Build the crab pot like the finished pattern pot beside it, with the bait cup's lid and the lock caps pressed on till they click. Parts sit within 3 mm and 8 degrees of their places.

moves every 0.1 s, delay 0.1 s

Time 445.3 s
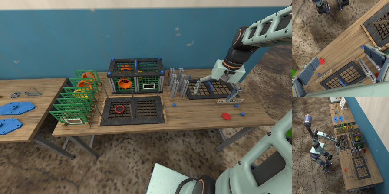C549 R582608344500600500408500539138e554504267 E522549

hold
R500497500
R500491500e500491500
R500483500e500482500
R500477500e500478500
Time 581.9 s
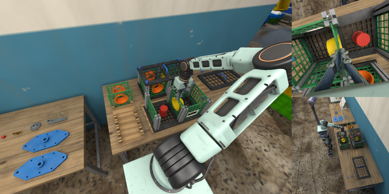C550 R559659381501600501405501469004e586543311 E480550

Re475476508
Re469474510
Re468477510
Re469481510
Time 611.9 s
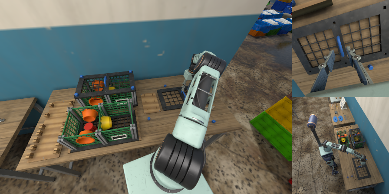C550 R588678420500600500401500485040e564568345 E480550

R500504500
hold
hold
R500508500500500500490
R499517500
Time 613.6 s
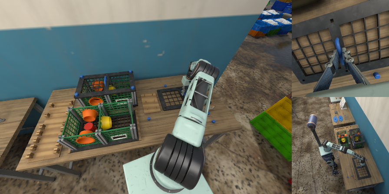C550 R588691420500600500401500485012e564579347 E480550

hold
hold
hold
R500487500
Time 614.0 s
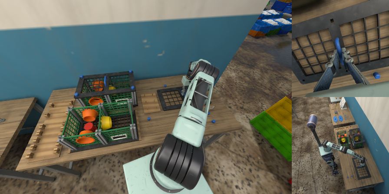C550 R588691420500600500401500485011e564579347 E480550

R500471500
R499451500
R495440497
R490436495
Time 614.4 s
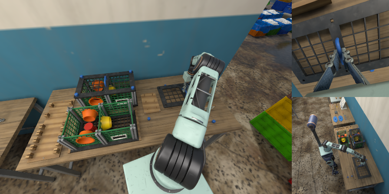C550 R587677420500600501401500485011e563570345 E480550

R485437493e495454485
R479441489
R473444486
R464450482
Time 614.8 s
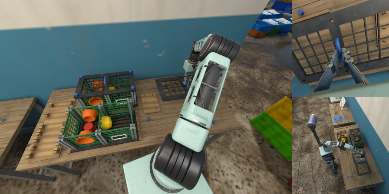C550 R580651416500600501401500485011e560549338 E480550

R457458479
R453466477
R449473475
R446481473
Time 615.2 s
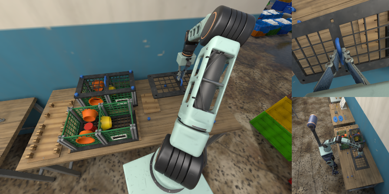C550 R561634407500600501401501485011e551529328 E480550

R445488472
R444494472
R444497472
R444499471
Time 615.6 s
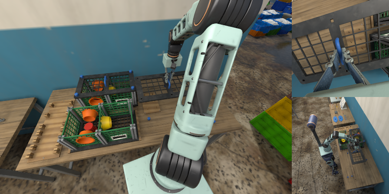C550 R536630395501600501401501485011e539517319 E480550

R445500471e483488486
R445501472
R445501472
R444501472
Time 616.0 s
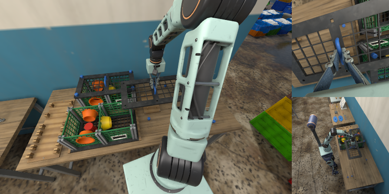C550 R511631383501600501401501485011e530511313 E480550

R444501472
R444501472
R444501472
R444501471
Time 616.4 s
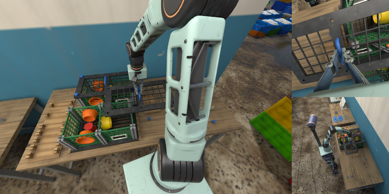C550 R487632371501600500401501485011e520509309 E480550

R445501472
R444501471
R444501472
R445501472e479506503
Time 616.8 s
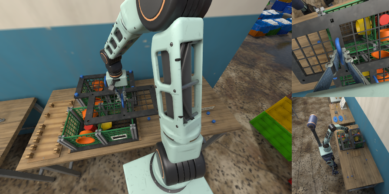C550 R462633359501600500401501485011e511509308 E480550

R445501472e478507504
R445501472
R448500474
R459500479
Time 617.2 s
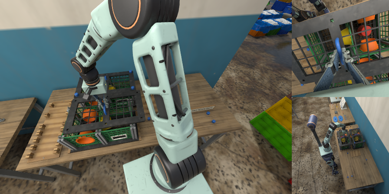C550 R437634347501600500401501485011e500512310 E480550

R473500486
R487499493
hold
hold
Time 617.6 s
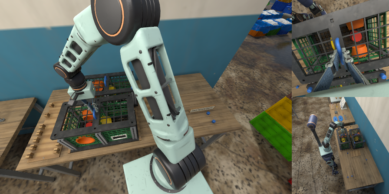C550 R427635342500600500401500485011e492515310 E480550

R501498501
hold
hold
R501503500
R501508500
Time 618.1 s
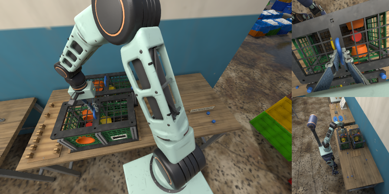C550 R427635342500600500401500485011e493515310 E480550

R500509500
R500508500
R501507499
R501507499
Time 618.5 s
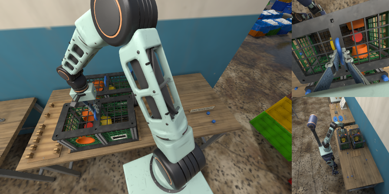C550 R427639342500600500401500485011e491516312 E480550

R500507500
R499507500
R500506500
R500505500
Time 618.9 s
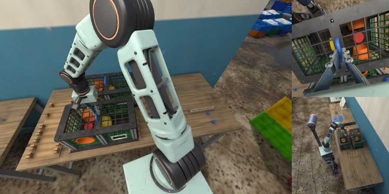C550 R427643342500600500401500485011e490518313 E480550

R500503500
hold
hold
R500501500500500500525
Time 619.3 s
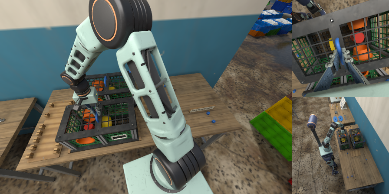C550 R427644342500600500401500485011e489518314 E480550

hold
hold
hold
hold
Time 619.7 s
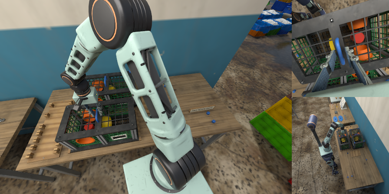C550 R427645342500600500401500485036e489519314 E480550

hold
R500492500
R500478500
R508466501500500500508
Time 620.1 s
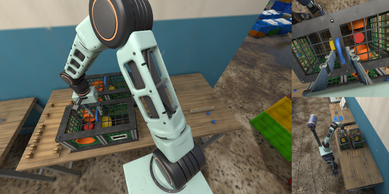C550 R427642342500600500401500485036e489518313 E480550

R523461503
R539472507
R553496509
R559515510e528491495
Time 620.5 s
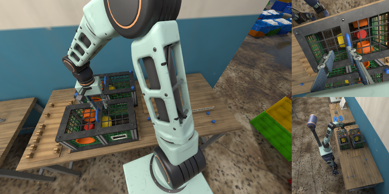C550 R439629344499600500401499485044e499510306 E480550

R562521511
R561520511
R562520510
R560519510
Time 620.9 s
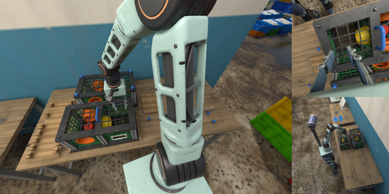C550 R467638348499600500401499485044e510507304 E480550

R560519511
R562519511
R562519510
R560519510
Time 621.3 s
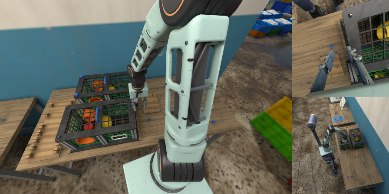C550 R494646352499600500401499485044e519507305 E480550

R561520511
R561520511
R561519510e532511514
R561519511
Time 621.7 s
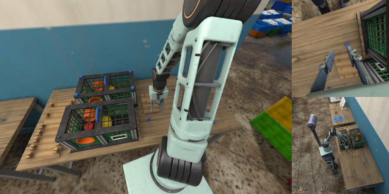C550 R521655356499600500401499485044e530510311 E480550

R561519511
R560519511
R560519510
R560519510
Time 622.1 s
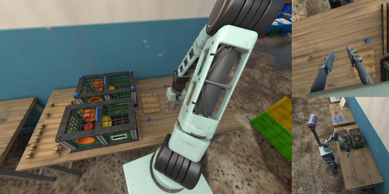C550 R548664361499600500401499485044e546517316 E480550

R561519511
R562519511
R561520511
R560520510
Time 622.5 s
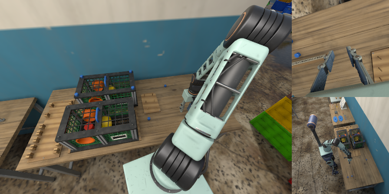C550 R575673365499600499401499485044e563527319 E480550

R561519511
R561519511
R560519511
R560520511e532539496
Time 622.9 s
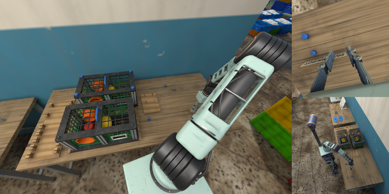C550 R602681369499600500401499485044e578541319 E480550

R558519511e529541496
R551516509e520537499
R538512507
R522507505
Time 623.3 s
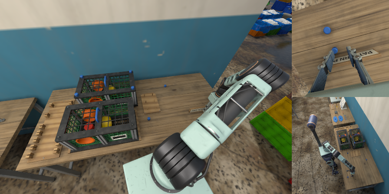C550 R626689373499600500401499485044e590559318 E480550

R509502503
hold
hold
hold
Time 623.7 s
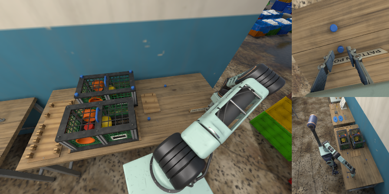C550 R630690374500600500401500485044e592564318 E480550

R500500500
R500502500500500500494
R500510500
R500519500
R499520500
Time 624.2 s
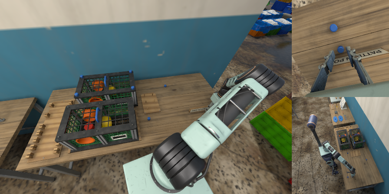C550 R630692374500600500401500485038e593565318 E480550

R500513501
R500506500
hold
hold
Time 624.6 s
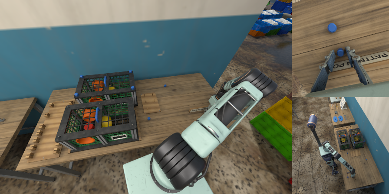C550 R630698374500600500401500485038e593570319 E480550

R500500500500500500471
hold
hold
hold
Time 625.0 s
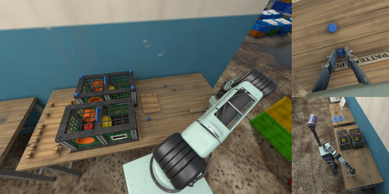C550 R630698374500600500401500485023e593570319 E480550

hold
hold
hold
hold
R499487500
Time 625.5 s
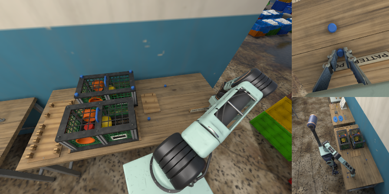C550 R630698374500600500401500485023e593570319 E480550

R495473500
R479465500
R462467499
R450473500
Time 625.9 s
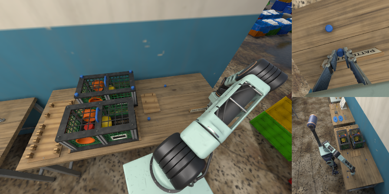C550 R624687374500600501401500485023e590560318 E480550

R443479500
R440482500
R440482499
R441483499
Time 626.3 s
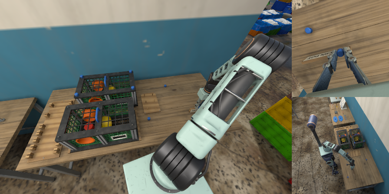C550 R599677374501600501401501485023e578542320 E480550

R441483500500500501500e472476501
R441483500
R442483499
R441482500
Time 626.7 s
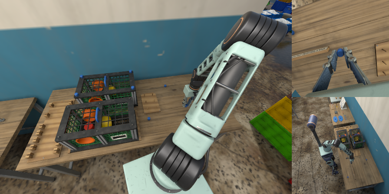C550 R573669374500600501401501485023e564531322 E480550

R441482500
R440482499
R441483499
R441483500
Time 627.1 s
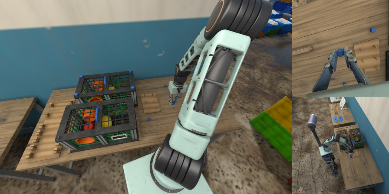C550 R547662374500600501401500485023e549522322 E480550

R441483500
R441483500
R442483499e476492496
R442482500
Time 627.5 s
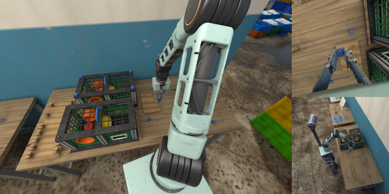C550 R520654374500600500401500485023e534517320 E480550

R442483500
R441483500
R442483500
R443483499
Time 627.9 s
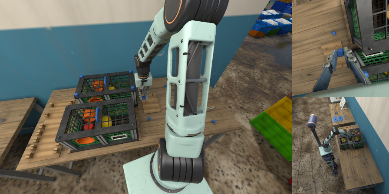C550 R494646375500600500401500485023e523514319 E480550

R446485499
R459494500
R475503500
R490505500
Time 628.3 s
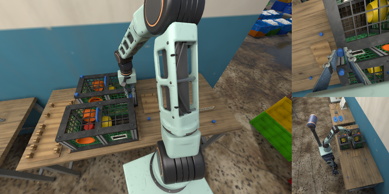C550 R474642375500600500401500485023e513515319 E480550

hold
hold
R500505500
R500509500501500500500
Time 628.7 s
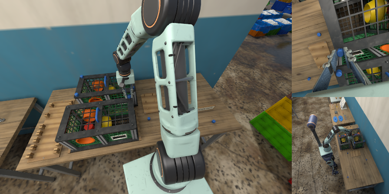C550 R472643375500600500401500485023e512516320 E480550

R500511500
R500509500
R500508500
R500508500
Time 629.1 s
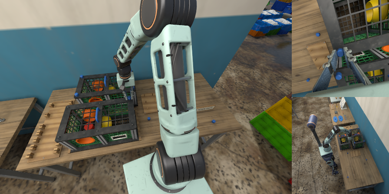C550 R472647375500600501401500485023e511518322 E480550

R500505500
hold
hold
R500500500
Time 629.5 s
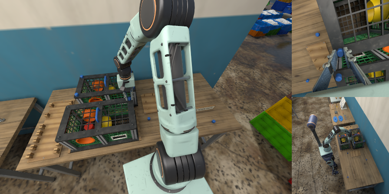C550 R472649375500600501401500485023e511518323 E480550

R500499500
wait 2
R500499500500500500513
hold
R500499500
hold
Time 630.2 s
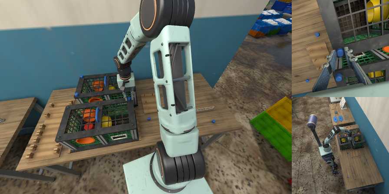C550 R472649375500600501401500484033e511518323 E480550

R500492500
R500479500
R505466505501500500508e512487484
R514458514502500501500
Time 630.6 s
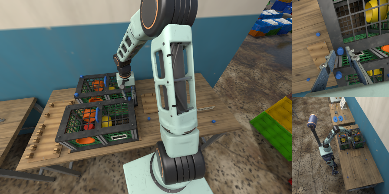C550 R472644375500600501401500485036e512516320 E480550

R525472525503500501500
R534501534505500501500
R538525540506500501500
R540532542506500501500
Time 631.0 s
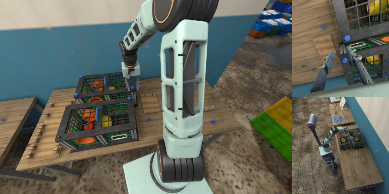C550 R482634385498600506401499484044e518514318 E480550

R540533541506500501500
R540533541506500501500
R539533540507500501500
R540533541507500500500
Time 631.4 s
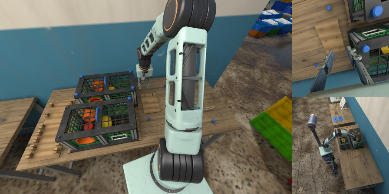C550 R500648402497599514401499484044e525523329 E480550

R539532540507500501500
R539532540507500501500
R540533541507500501500e526536522
R540533541507500501500e528540521
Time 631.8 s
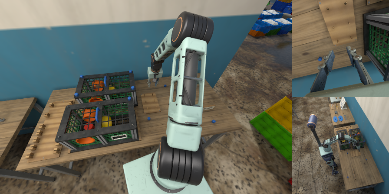C550 R518662420495597523401499484044e534536339 E480550

R540533541507500501500e526542518
R538533541507500501500e525546516
R538533540507501501500
R538532540507501501500
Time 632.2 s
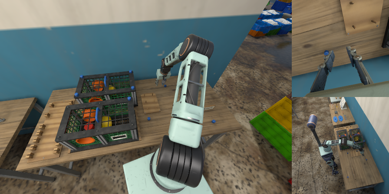C550 R535677437494595532401499484044e547555347 E480550

R533527534506500500500
R525521526505500500500
R514513516
R506506507502500500500
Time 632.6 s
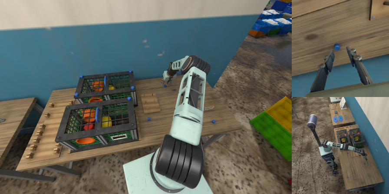C550 R550688451493592539401499485044e554576351 E480550

hold
hold
hold
R499510500500500500494
